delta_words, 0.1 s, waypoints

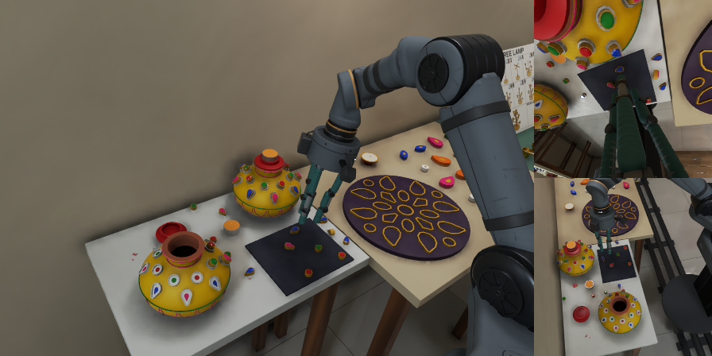R 135 591 680, -19 97 -13, 56 21 80, 31. Base. Camera 1426, 4 59 81, 100 -7 0

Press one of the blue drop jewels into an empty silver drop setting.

R right 40 down 20 away 40 tipaway 8 ccw 12 tipright 8 B500500500
